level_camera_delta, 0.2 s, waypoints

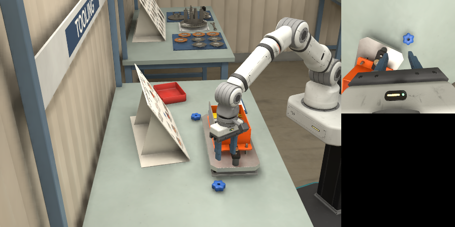R 167 784 1168, -1 100 -1, -83 -1 -56, 56. Camera 905, -1 47 88, 100 3 0

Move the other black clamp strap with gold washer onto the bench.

R528492544501548499500
